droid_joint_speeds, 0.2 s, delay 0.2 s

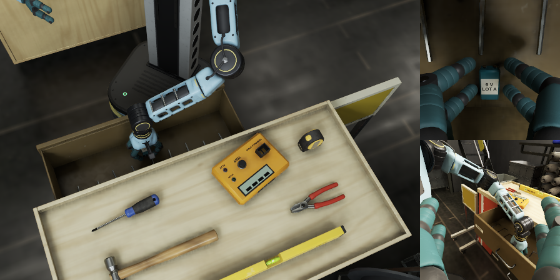R joints 22 30 -1 118 121 -85 42, 371 -90 1115, -18 98 -7, 98 19 7, 112, tips 19 -66 131, 19 66 131, -19 66 131, -19 -66 131. L joints 58 38 -90 77 -115 66 5, 493 217 664, 3 4 -100, 76 -65 0, 31, tips 19 23 131, 19 -24 131, -19 -23 131, -19 24 131. Torso joints 652. Camera 1000 600 2083, -41 -13 -90, -44 90 7

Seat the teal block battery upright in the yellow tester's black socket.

[0.00, 0.00, 0.00, 0.00, 0.00, 0.00, 0.00, 0.00, 0.000, 0.000, 0.000, 0.000, 0.000, 0.000, 0.000, 0.000, 0.000, 0.000, 0.000, 0.000, -0.01, 0.00, 0.00, 0.00, 0.00, -0.01, 0.00, 0.80, 0.000, 0.000, 0.000, 0.000, 0.000, 0.000, 0.000, -0.005, 0.000, 0.000, 0.009, 0.005, 0.000]
